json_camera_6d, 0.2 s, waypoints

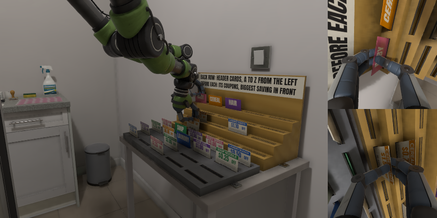R 121 53 990, 39 74 55, 77 -59 24, 0, tips 0 8 136, 12 19 147, -12 19 147. L 180 -66 1130, 59 74 32, -64 67 -37, 0, tips 0 -7 135, 12 -18 147, -12 -19 146. Base. Camera 305, -1 -98 -20
{"right": {"position": [0.121, 0.053, 0.990], "rotation": [-0.502, -0.330, 0.799, 0.770, -0.591, 0.239], "gripper": 0.000, "thumb": [0.000, 0.008, 0.136], "index": [0.012, 0.019, 0.147], "middle": [-0.012, 0.019, 0.147]}, "left": {"position": [0.180, -0.066, 1.130], "rotation": [0.488, -0.012, -0.873, -0.642, 0.672, -0.368], "gripper": 0.000, "thumb": [0.000, -0.007, 0.135], "index": [0.012, -0.018, 0.147], "middle": [-0.012, -0.019, 0.146]}, "base": [0.000, 0.000, 0.000]}

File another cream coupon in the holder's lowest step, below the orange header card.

{"right": {"position": [0.121, 0.059, 0.991], "rotation": [-0.502, -0.331, 0.799, 0.770, -0.591, 0.239], "gripper": 0.000, "thumb": [0.000, 0.010, 0.134], "index": [0.012, 0.015, 0.146], "middle": [-0.012, 0.014, 0.146]}, "left": {"position": [0.180, -0.065, 1.130], "rotation": [0.488, -0.012, -0.873, -0.643, 0.672, -0.369], "gripper": 0.000, "thumb": [0.000, -0.009, 0.134], "index": [0.012, -0.014, 0.145], "middle": [-0.012, -0.016, 0.145]}, "base": [0.000, 0.000, 0.000]}
